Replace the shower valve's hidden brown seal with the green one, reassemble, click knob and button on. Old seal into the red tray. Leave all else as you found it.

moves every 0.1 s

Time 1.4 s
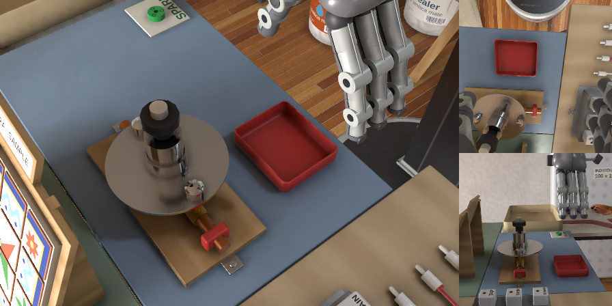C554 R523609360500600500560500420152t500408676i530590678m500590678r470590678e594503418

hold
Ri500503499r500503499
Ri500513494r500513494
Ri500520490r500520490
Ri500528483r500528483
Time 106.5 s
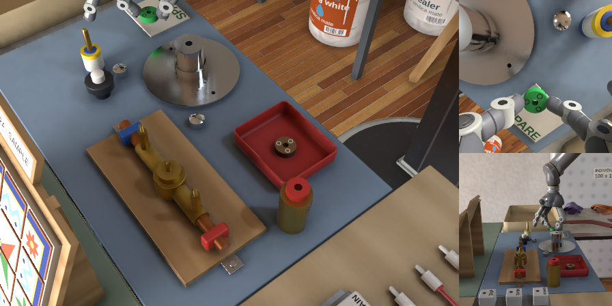C554 R460653444500600500401500513027t500473676i530600674m500524678r470600674e543535427

R501450473500490500500
R501459461500487500500
R501471451500486499500
R501485443500487499500
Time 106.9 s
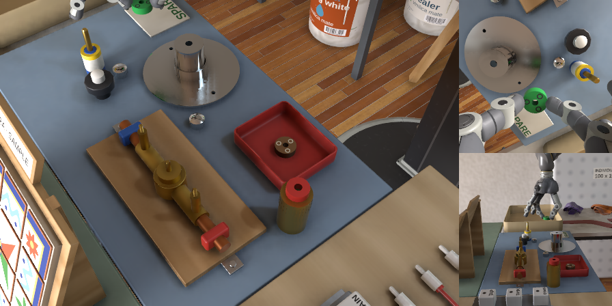C554 R461636426500600500400500494027t500473676i530600674m500524678r470600674e551527422

R502496439500487500500
R504502438500487500500
R507504438500487499500
R511504439500487500500
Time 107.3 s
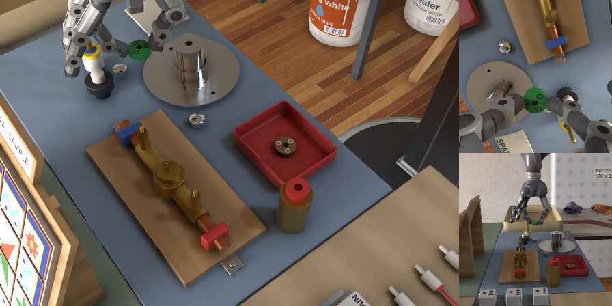C554 R463637398500600501404500474027t500473676i530600674m500524678r470600674e552528412

R515503439500485500500e508501476
R519504441499484500500e509501477
R519507442499483500500
R517512446500483500500
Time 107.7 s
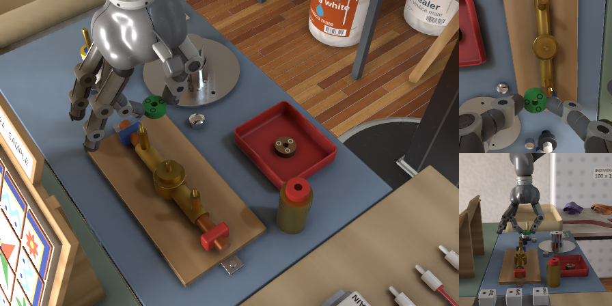C554 R471640372500600500413500450027t500473676i530600674m500524678r470600674e556529402

R513515452500484500500
R509515464499491500500
R506511478499497500500
R504505490
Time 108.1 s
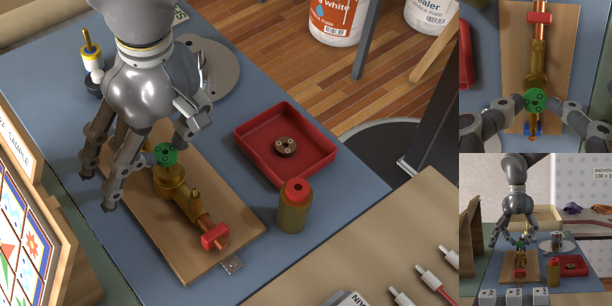C554 R475645358500600500420500440027t500473676i530600674m500524678r470600674e555533395

hold
hold
hold
hold
hold
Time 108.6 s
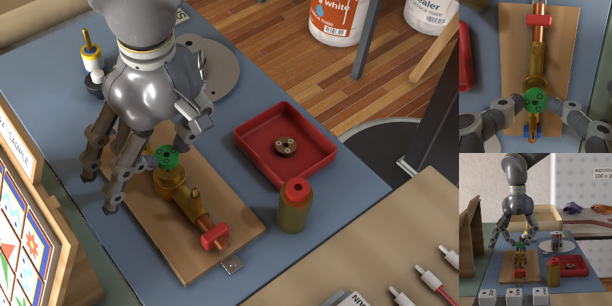C554 R475646358500600500420500440027t500473676i530600674m500524678r470600674e555533395

R500502501
R499504502
R499505501
R500504500
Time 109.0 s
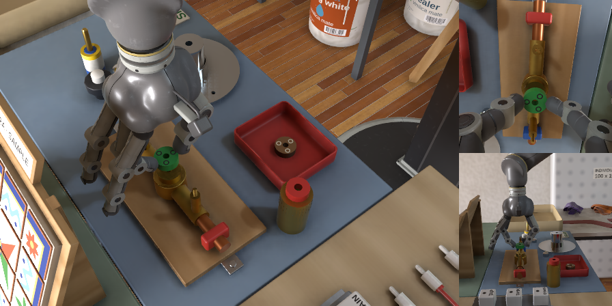C554 R475647358500600500420500440027t500473676i530600674m500524678r470600674e555534395

R500504500
R500504500
R500505500
R500505500
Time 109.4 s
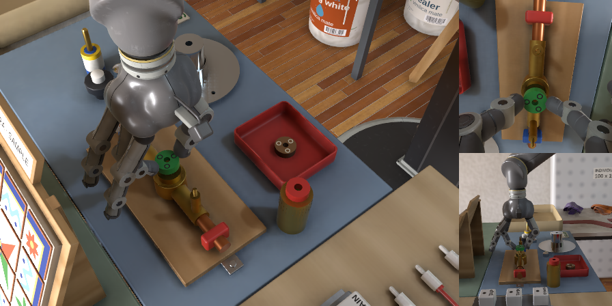C554 R475649358500600500420500440027t500473676i530600674m500524678r470600674e554535395

R500504500
R500504500
R500505500
R500505500
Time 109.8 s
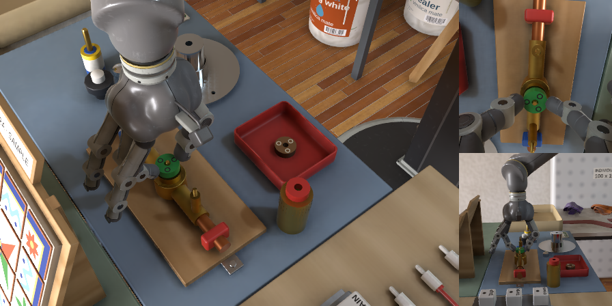C554 R475652358500600500420500440027t500473676i530600674m500524678r470600674e554535395

R500504500
R500504501
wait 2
R500501500t500503499m500495499
Rt500501500m500498500
Rt500499500m500501500
R500500500t500498500m500502500
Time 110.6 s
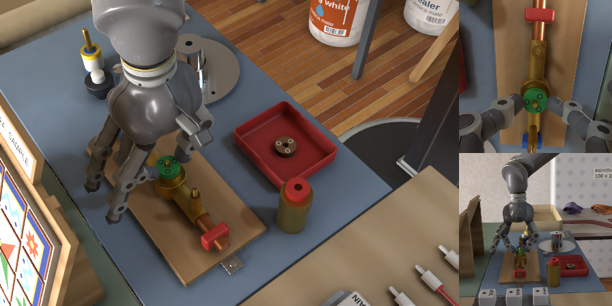C554 R475652358500600500420500440029t500472676i530600674m500525678r470600674e553536394

R500497500t500496500m500503500
R500493501t500499500m500500499
R496486508t500495500i500506497m500505500r500506497
R491480518501499500500t500494500i500515491m500507500r500514492
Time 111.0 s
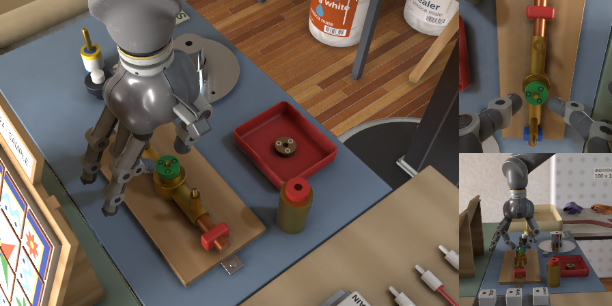C554 R474648361500600500420500440036t500469676i530604672m500528678r470603672e554535396

R482477531500498500500i500516490r500518488
R474479542500498500500i500514490r500516489
R467486547500497500500i500510492r500511491
R464493548500497500500i500507494r500507495
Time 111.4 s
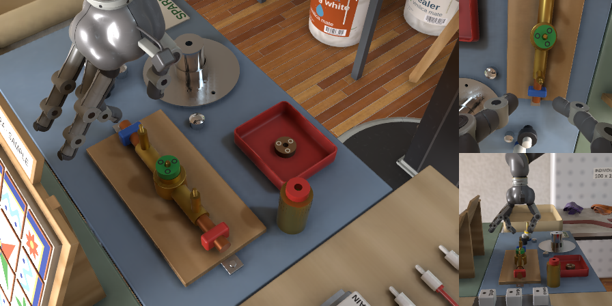C554 R461640379500600500423500437045t500465676i530621661m500533678r470622660e550533404

R465498550500497499500i500505496
R468498552500497500500r500504497
R471499554500497500500r500502498
R473499554500497500500
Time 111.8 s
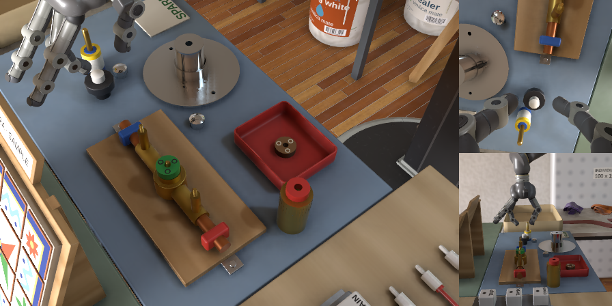C554 R447639402501600500426500433046t500464676i530624657m500533678r470624658e541540414

R473500551500497501500
R475500545500498501500r500503497
R481499534i500500499
R487499522
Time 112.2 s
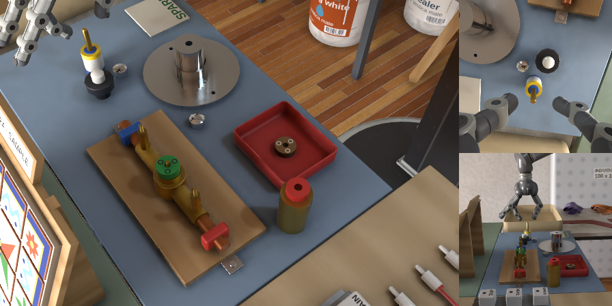C554 R438639420500600499427500431046t500464676i530623658m500533678r470622660e534548424

R494500510i500501499
R499500503501500500500
hold
R500500499
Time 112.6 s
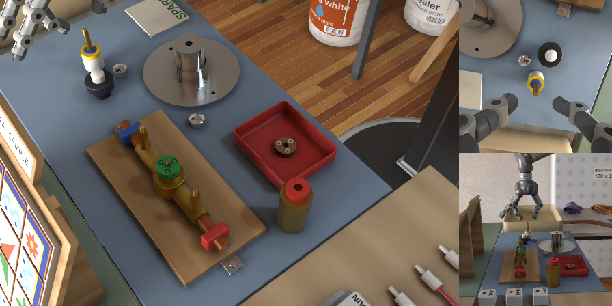C554 R437639422500600500427500431046t500464676i530625657m500533678r470622660e533550425

R500502499
R500510499
R500520499
R500527499
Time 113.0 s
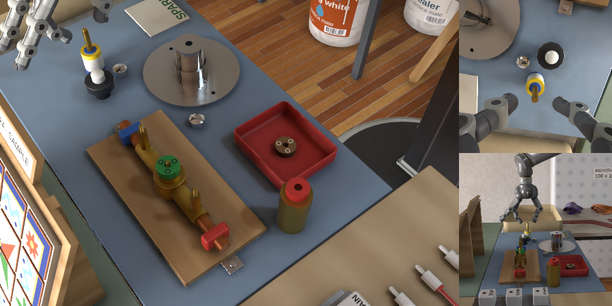C554 R437645422500600500427501431046t500464676i530625657m500533678r470622660e532551425

R500530499
R500530500
R500529500t500504500m500497500r500503497
R500525500t500511500m500489500
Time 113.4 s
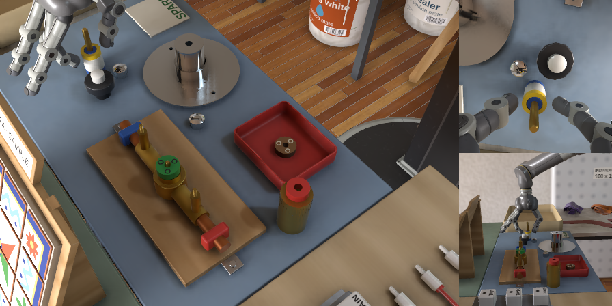C554 R437659422501600500427501431043t500466676i530625657m500532678r470622660e530556425

R500519500t500503499i500499501m500495499r500502498
R501510500t500502500i500499500m500499500r500503497
R500503500t500505500i500499500m500496500
Rt500504501i500501499m500497501
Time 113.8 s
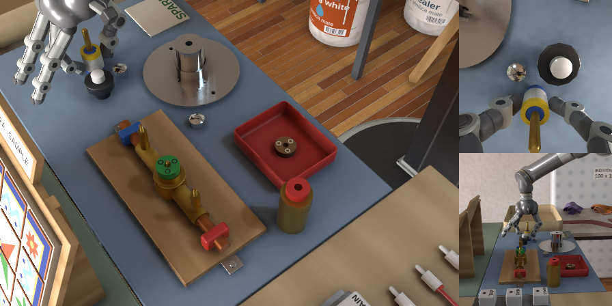C554 R437663422500600500427501431032t500471676i530623657m500526678r470621661e529559425

Rt500504500m500496500
Rt500503499i500500501m500495499
Rt500508497i500495505m500486495r500500499
Rt500513495i500493506m500479492r500496503
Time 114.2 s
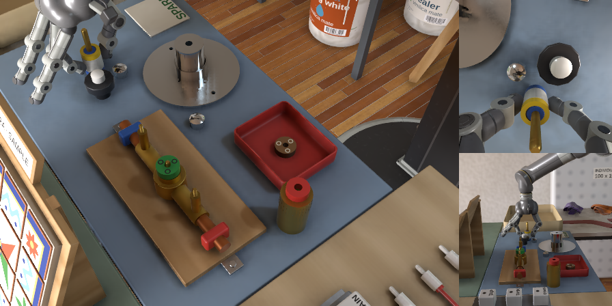C554 R437663422500600500427500431029t500473676i530623659m500525678r470618662e529559425

Rt500513495i500492506m500479492r500493505
R500499500t500514495i500492506m500478492r500494504
R500495500i500492506r500497502
R501490500i500492505
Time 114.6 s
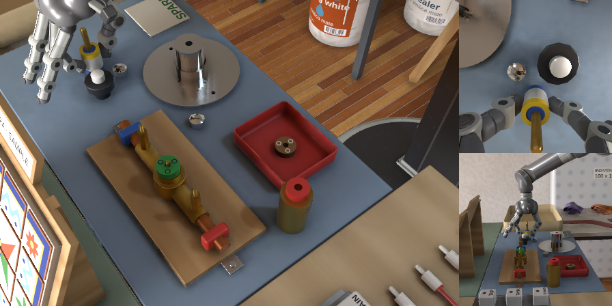C554 R437661422500600500427500431028t500474675i530613667m500525678r470606672e529558425

R502477501i500492505r500502499
R504465500i500492505
R510466494500501500500i500492505
R517475485500502500500i500492505
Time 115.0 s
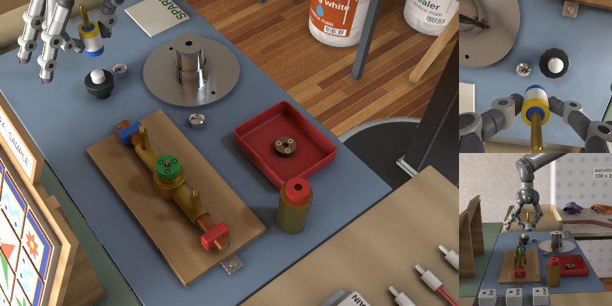C554 R440649420500600500427500432028t500474675i530603673m500525678r470608670e533550424

R522481470500503500500
R526484457500503500500
R529486449500502499500
R530487447500502499500
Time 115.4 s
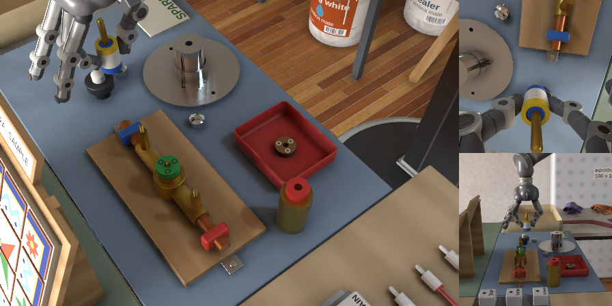C554 R452642400500600500424500435028t500474675i530599675m500525678r470608670e542538416

R530486447500503500500
R530484447500503500500
R531487447500503499500
R531492447500503499500
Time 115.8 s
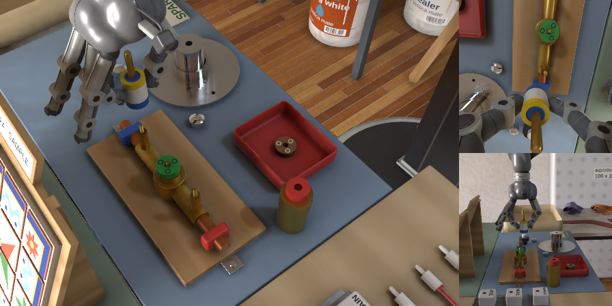C554 R465636377499600500421500439028t500474675i530599675m500525678r470608670e552531406

R528502450500502499500
R524510455500502499500
R516514467
R509513480
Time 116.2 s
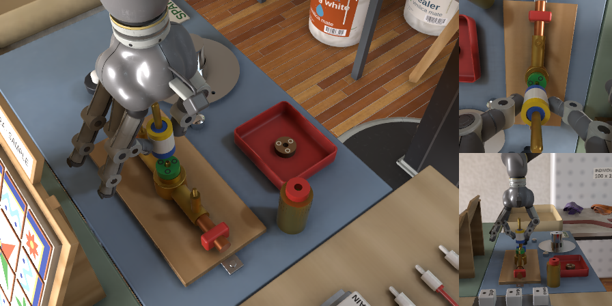C554 R474640359500600501420501441028t500474675i530599675m500525678r470608670e556531398

R504508491
hold
hold
hold
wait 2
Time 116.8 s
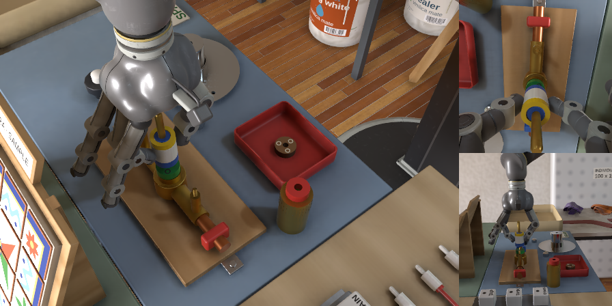C554 R475642358500600500420500441028t500474675i530599675m500525678r470608670e556532396

R500502500
R501504501
R501505501
R500505500
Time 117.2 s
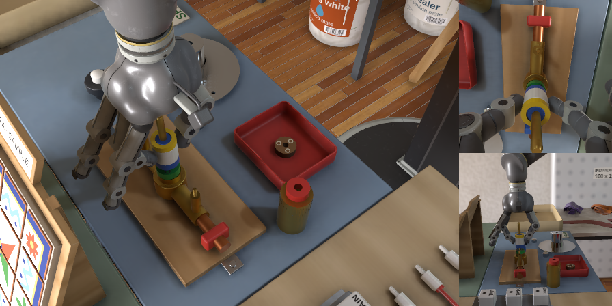C554 R475643358500600500420500441028t500474675i530599675m500525678r470608670e556532396

R500505500
R500505500
R500505500
R500505500
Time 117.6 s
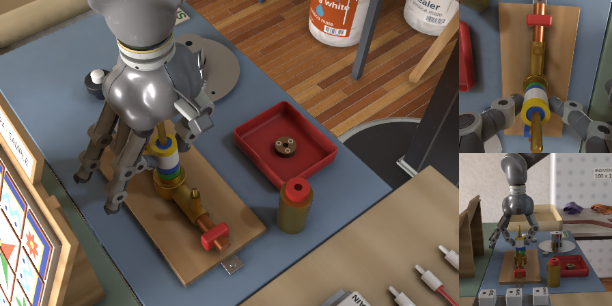C554 R475646358500600500420500441028t500474675i530599675m500525678r470608670e555533396

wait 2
Rt500510497m500483494
Rt500503499m500494498
R500499500t500499500m500501500
hold
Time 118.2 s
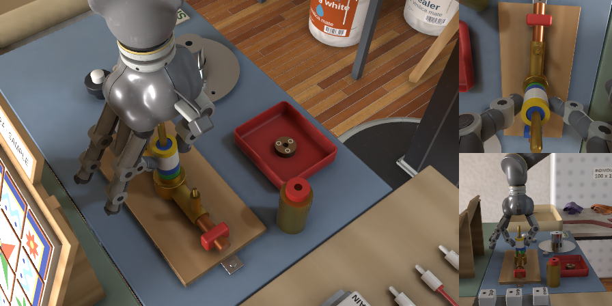C554 R475646358500600500420500441031t500472675i530599675m500526678r470608670e555533396

R500496500t500499500m500501500
R501494499500499501500t500497500m500502500
R505495496500496501500t500491500i500506497m500508500r500504497
R510496492500493500500t500487500i500515491m500512500r500508494
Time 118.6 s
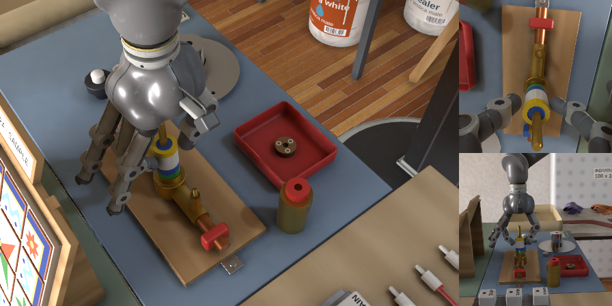C554 R477644357500600500422500437041t500467676i530602674m500531678r470610669e556532396

R518494490500489500500t500490500i500515491m500509500r500512491
R527491490500486500500i500512491
R536484493500485500500i500509493r500508493
R541482494500484499500i500509492r500505495
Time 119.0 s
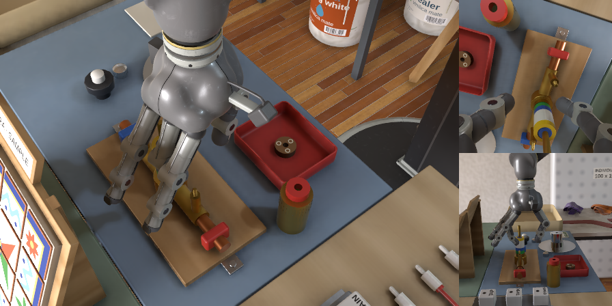C554 R490639353499600500438499422055t500460676i530617663m500538678r470621660e563525398

R545491491500483499500i500508493r500504496
R546503487501483500500i500506495
R547508486501482500500
R546508486500483499500
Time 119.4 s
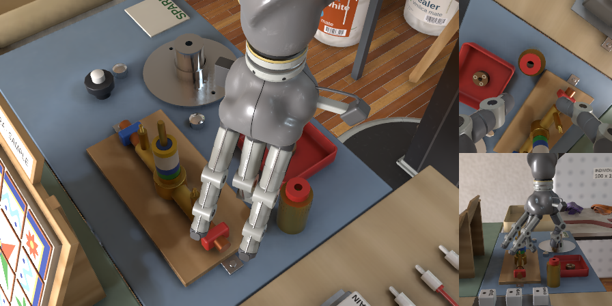C554 R510640347499600500461500408055t500459676i530625657m500538678r470624657e574517400

R535506490500490499500
R522504494
R510502497
R504500499500500499500
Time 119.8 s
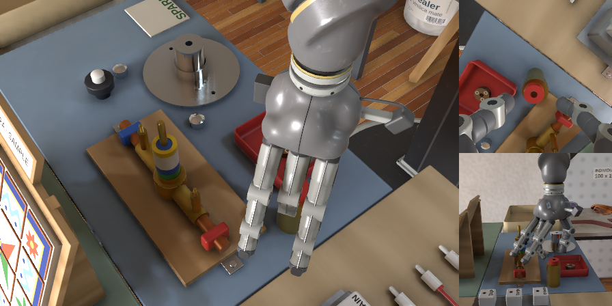C554 R519641345500600500467500406055t500459676i530625657m500538678r470624657e578515400

hold
R499500500500500500500
hold
R500502500
R500514500
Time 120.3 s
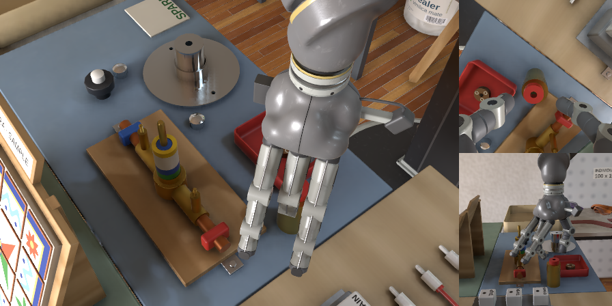C554 R519642344500600500467500406055t500459676i530625657m500538678r470624657e578515400

R500527500t500504500m500496500
R500531500t500511500m500489500
R500526500t500506499i500498502m500491498r500499501
R500515500t500502500i500499500m500498500r500501500
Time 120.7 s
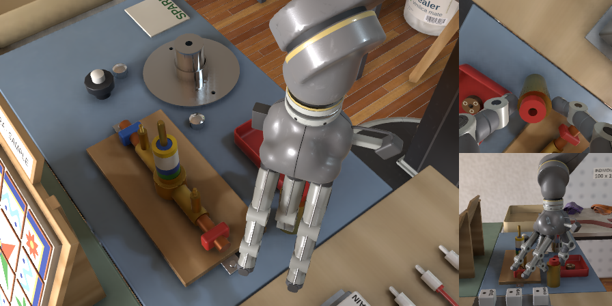C554 R519654344500600500467500406041t500466676i530625657m500530678r470624657e573519396

Rt500501500m500498500
Rt500511498i500498501m500485497r500496503
Rt500520494i500497502m500471490r500493506
Rt500524492i500495504m500466486r500493506
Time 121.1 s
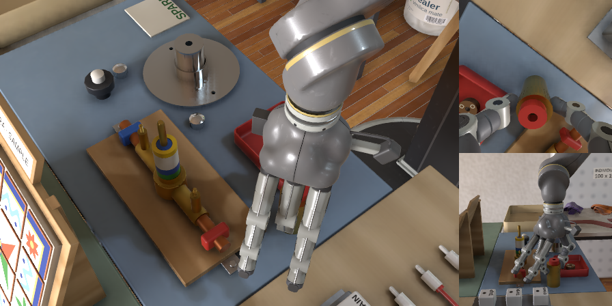C554 R519655344500600500467500406037t500467675i530617664m500528677r470621660e572520395

Ri500495504r500492506
Rt500524492i500496503m500465486r500492506
Ri500497502r500492506
Rr500492505
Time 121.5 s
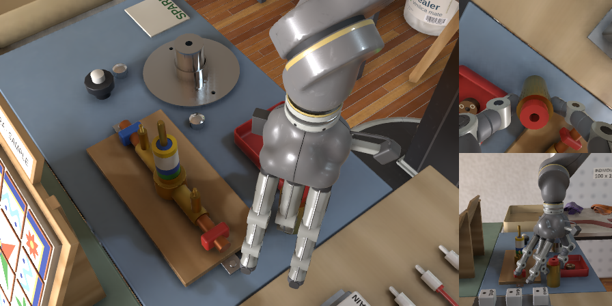C554 R519655344500600500467500406036t500468675i530610669m500528677r470612667e572520395

R500496500i500498501r500492505
R499490500500499500500i500498501m500465485r500492505
R495476502500495500500i500497502r500492504
R489465504500489500500i500496502
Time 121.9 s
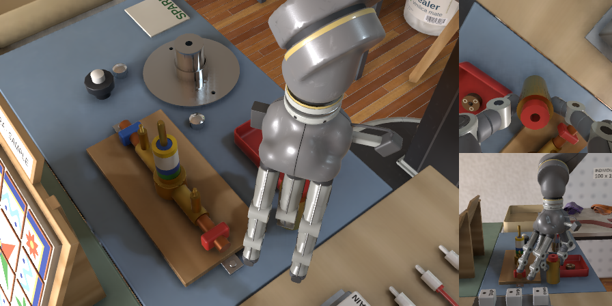C554 R518650345500600500470500405036t500468675i530607671m500528677r470602673e574518397

R480461506500478500500
R471462508500469500500r500496502
R468465509500465499500i500496502r500496502
R468467510501465500500
